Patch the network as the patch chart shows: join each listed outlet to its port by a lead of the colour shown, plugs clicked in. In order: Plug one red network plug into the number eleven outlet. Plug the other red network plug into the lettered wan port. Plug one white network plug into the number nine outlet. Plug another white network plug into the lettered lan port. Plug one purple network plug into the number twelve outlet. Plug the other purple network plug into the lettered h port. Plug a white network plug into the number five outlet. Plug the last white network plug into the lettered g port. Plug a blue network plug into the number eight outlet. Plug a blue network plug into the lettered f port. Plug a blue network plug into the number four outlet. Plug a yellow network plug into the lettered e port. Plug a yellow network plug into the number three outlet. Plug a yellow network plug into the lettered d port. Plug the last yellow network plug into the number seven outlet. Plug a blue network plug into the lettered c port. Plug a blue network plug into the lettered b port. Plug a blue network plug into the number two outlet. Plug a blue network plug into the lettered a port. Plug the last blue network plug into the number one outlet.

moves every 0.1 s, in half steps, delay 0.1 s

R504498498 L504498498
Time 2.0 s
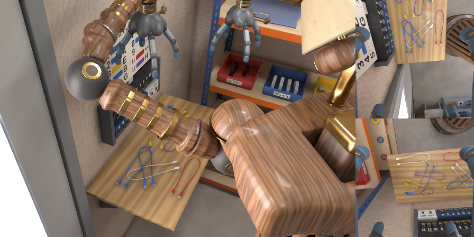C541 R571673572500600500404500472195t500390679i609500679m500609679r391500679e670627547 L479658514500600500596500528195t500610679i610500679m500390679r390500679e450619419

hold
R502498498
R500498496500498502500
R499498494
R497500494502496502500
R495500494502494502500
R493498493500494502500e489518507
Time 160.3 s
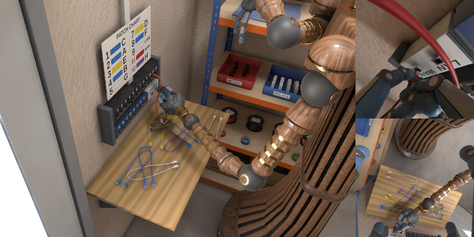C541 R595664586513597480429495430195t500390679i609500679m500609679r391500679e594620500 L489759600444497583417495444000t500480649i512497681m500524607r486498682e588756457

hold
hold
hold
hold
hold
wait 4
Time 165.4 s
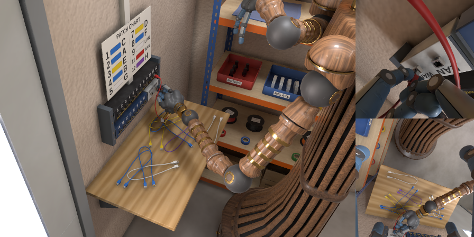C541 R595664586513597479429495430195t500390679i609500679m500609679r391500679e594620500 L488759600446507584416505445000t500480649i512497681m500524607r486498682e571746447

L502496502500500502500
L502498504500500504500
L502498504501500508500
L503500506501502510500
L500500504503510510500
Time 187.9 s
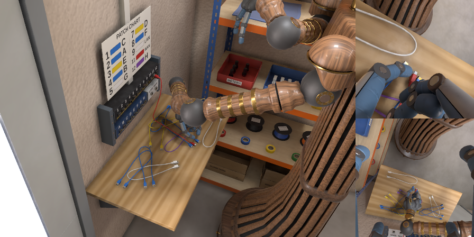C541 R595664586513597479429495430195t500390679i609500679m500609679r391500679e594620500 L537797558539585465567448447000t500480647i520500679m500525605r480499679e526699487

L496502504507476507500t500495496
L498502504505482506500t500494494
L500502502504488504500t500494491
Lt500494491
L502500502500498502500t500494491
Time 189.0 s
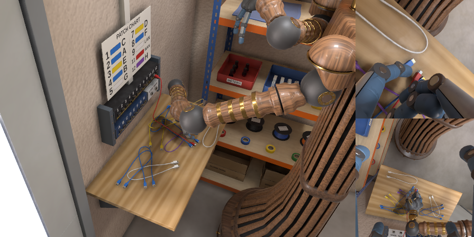C541 R595664586513597479429495430195t500390679i609500679m500609679r391500679e594620500 L536798558538589476579455458000t500479647i520500679m500525605r480499679e526701478

L521522464
L523526466t500494492
L516528476t500494491
L505522490
L494516501500500500500
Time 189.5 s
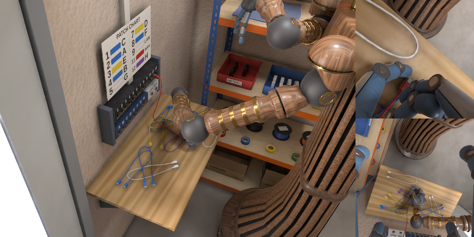C541 R595664586513597480429495430195t500390679i609500679m500609679r391500679e594620500 L540805550538589477579455458000t500479647i520500679m500524606r480499679e528705471

L485510511t500495494
L479502516
L475498516t500495494i501497499
L475498516t500495495i502495499
L475498516i503494499
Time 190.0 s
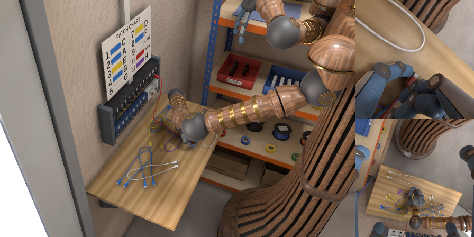C541 R595664586513597480429495430195t500390679i609500679m500609679r391500679e594620500 L536807553539589477578455457000t500479647i519501679m500525605r480500679e528705475

L479498514t500495496i501499501
L487498509t500494495i500502501r501500500
L498496502t500494491
Lt500494492i499502500
L504498500t500494492
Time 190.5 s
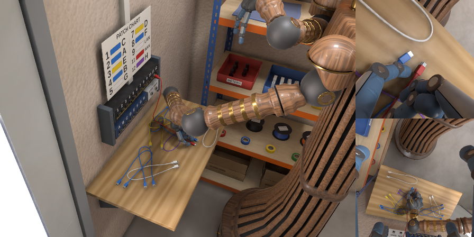C541 R595664586513597480429495430195t500390679i609500679m500609679r391500679e594620499 L531807556539589477579455458000t500479648i521499679m500524606r480500679e528704478

Lt500495493
hold
Lt500495494
hold
Lt500495495
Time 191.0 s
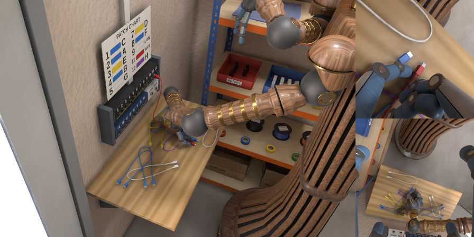C541 R595664586513597480429495430195t500390679i609500679m500609679r391500679e594620500 L531807555538589477579455458000t500479647i520500679m500525605r481500679e528704478

Lt500495495
L506496499
L508492497500498498500t500494491
L510492495498498496500
L514494495498498496500
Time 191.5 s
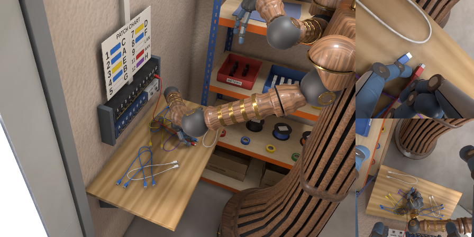C541 R595664586513597479429495430195t500390679i609500679m500609679r391500679e594620500 L531806555539589477579455458000t500480648i520500679m500524606r481500679e528704478

L514498497498498496500
L510500497498498496500
L508502497t500495494
L504506500
Lt500495495
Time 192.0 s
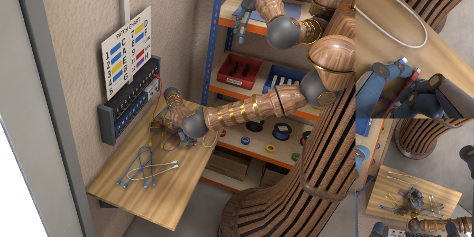C541 R595664586513597479429495430195t500390679i609500679m500609679r391500679e594620500 L534806554542587476578451460000t500479646i520500679m500525605r481500679e528705477

Lt500495495
L502500500
Lt500494492
Lt500494491
hold
hold
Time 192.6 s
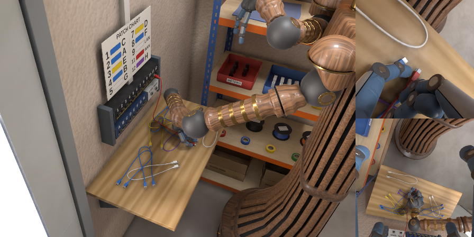C541 R595664586513597480429495430195t500390679i609500679m500609679r391500679e594620500 L534807554542587476578451460000t500479646i520500679m500524606r481500679e528705477

L502500502502502500500t500495494
L502502500
L504504500502500500500t500495495
L504504500504500500500
L504502500502502500500t500495495i501500501
Lt500495496i502500502
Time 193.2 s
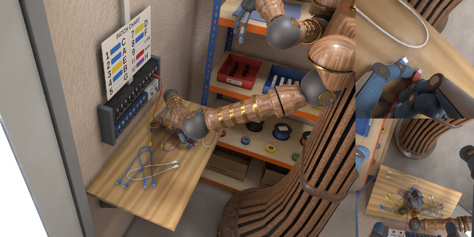C541 R595664586513597479429495430195t500390679i609500679m500609679r391500679e594620500 L534808554543588477577452459000t500479647i519500678m500525605r481500679e528706476

Lt500494495i503500502r499500500
Lt500494491i504500502
Lt500494491i504499501r501500500
Li492499499r508500499
Lt500495493i492499499
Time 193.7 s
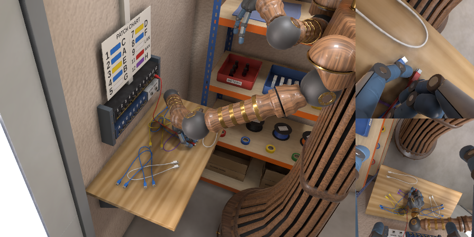C541 R595664586513597479429495430195t500390679i609500679m500609679r391500679e594620500 L534808553543588478577452458000t500479647i519500679m500524606r481500679e528706476

L502498502r508500499
Lt500495494m500501506r508500499
Li496499499
Lt500495495r508500499
Lt500495495r508500498
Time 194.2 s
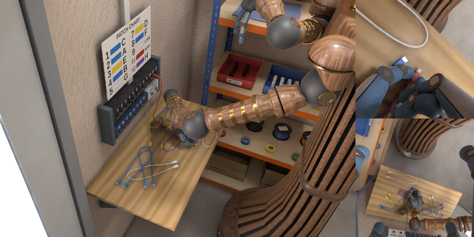C541 R595664586513597479429495430195t500390679i609500679m500609679r391500679e594620500 L534808554543588477577452458000t500479647i515500680m500525605r487500680e528706476

Lr510499497
Lt500494492r511499494
Lt500494491r509498494
hold
Lt500495493r500500499
